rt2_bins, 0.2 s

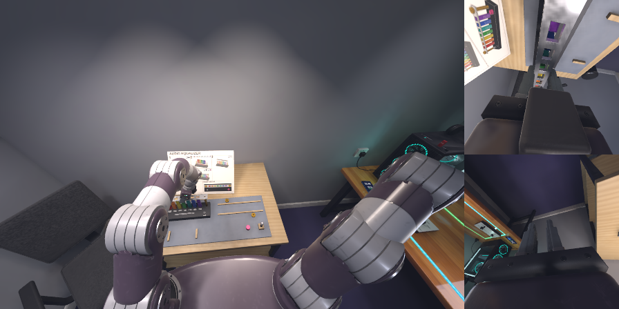R 221 -466 213, 18 -31 -93, 28 92 -26, 22. L 502 229 152, 0 42 -91, -100 0 0, 30. Base. Camera 25 -9 931, 72 -6 -70, -9 -100 0

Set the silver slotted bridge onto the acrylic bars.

0 128 128 128 128 128 128 196 128 128 125 128 128 128 254 128 128 128
